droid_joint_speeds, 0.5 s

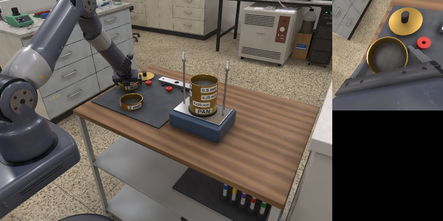R joints -10 66 77 97 19 62, 670 185 36, 53 43 -73, 62 -78 -1, 110. Torso joints 536. Base. Camera -146 -687 628, 66 52 -55, 59 -80 -4

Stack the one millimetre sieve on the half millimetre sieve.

[0.00, 0.01, -0.01, -0.01, 0.00, 0.01, 0.15, 0.000, 0.000, 0.000, 0.000]
